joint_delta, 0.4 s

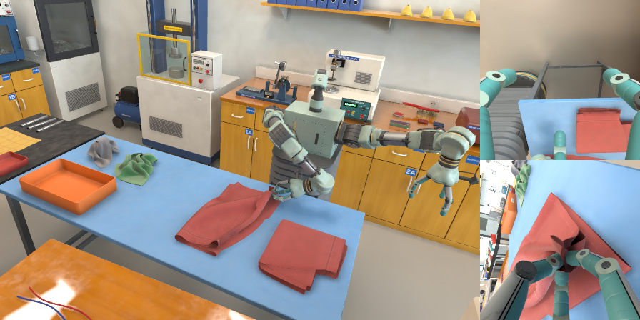R joints 104 -23 -128 89 -132 149 124, 393 -42 52, 16 -89 -43, 0 44 -90, 4, tips 0 -1 146, 10 10 146, -11 9 144. L joints 133 64 -111 66 -143 150 -32, 443 563 268, 0 1 -100, 87 50 0, 118, tips 0 67 147, 58 -34 147, -58 -33 147. Torso joints 247. Base. Camera 1620 341 940, -79 -37 -50, -45 89 5

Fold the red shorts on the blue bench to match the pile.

R495493497493499503498537t500532473i464474464m532479470 L500500500500500500500501t500500500i500500500m500500500 B500500500
